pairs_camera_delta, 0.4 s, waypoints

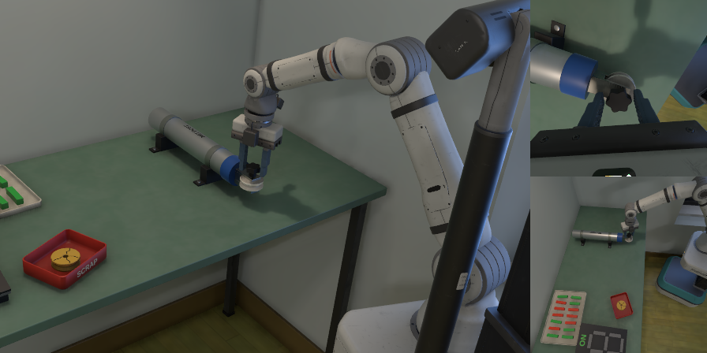R -29 -21 1700, -10 87 48, 90 29 -32, 44. Camera 900, 10 -87 -48

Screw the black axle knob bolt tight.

position x=-1 y=+1 z=+1 rotation rx=+4.9 ry=-43.9 rz=-24.3
